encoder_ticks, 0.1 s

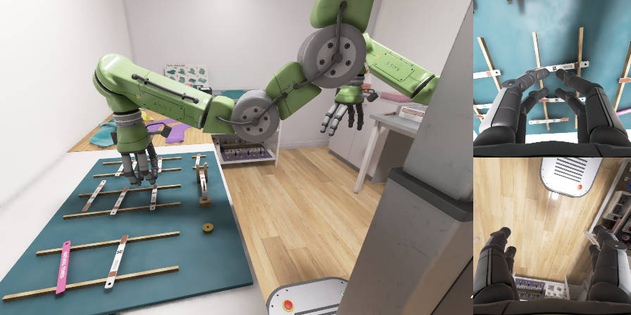R joints -26 -46 74 87 114 156 34, 332 -71 136, 0 0 -100, -28 96 0, 126, tips 18 -74 147, 18 74 147, -18 74 147, -18 -74 147. L joints 73 0 36 74 119 150 41, 206 587 68, 0 -8 -100, -100 9 0, 9, tips 18 13 147, 18 -12 147, -18 -13 147, -18 13 146. Torso joints 750. Base. Camera -317 451 370, 88 -18 -44, -19 -98 2
1747,1526,2892,3042,3340,3819,2430,126,18,-74,147,18,74,147,-18,74,147,-18,-74,147,2876,2048,2455,2885,3404,3758,2511,9,18,13,147,18,-12,147,-18,-13,147,-18,13,146,750,0,0,2048

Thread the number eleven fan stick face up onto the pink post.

1747,1526,2892,3041,3339,3820,2430,126,18,-74,147,18,74,147,-18,74,147,-18,-74,147,2897,2173,2330,2874,3453,3724,2804,9,18,12,147,18,-12,146,-18,-13,146,-18,13,146,750,0,0,2048
